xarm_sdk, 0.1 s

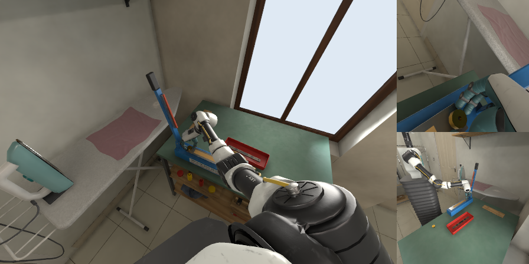R 543 -295 95, 0 -1 -100, 50 86 -1, 31, tips 15 24 125, 23 70 125, 6 69 125, -10 41 66, -22 39 59. Base. Head -33 46. Camera 60 -48 793, 58 -37 -72, -54 -84 0
arm.set_servo_cartesian([543.5, -295.4, 95.5, -179.6, 0.1, 149.7])
arm.set_gripper_position(275)
arm.move_thumb(14.9, 23.6, 124.5)
arm.move_index(23.3, 70.1, 125.4)
arm.move_middle(5.8, 69.2, 125.3)
arm.move_ring(-9.6, 40.6, 65.7)
arm.move_little(-21.5, 38.8, 59.1)
base.move(0.0, 0.0, 0.0)
head.move(-32.6, 46.3)

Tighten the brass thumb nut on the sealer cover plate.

arm.set_servo_cartesian([543.9, -293.9, 96.4, -180.1, -0.1, 163.8])
arm.set_gripper_position(281)
arm.move_thumb(15.1, 23.4, 124.6)
arm.move_middle(5.9, 70.3, 125.4)
arm.move_ring(-9.6, 40.6, 65.9)
arm.move_little(-21.4, 38.8, 59.2)
base.move(-0.2, 0.0, 0.0)
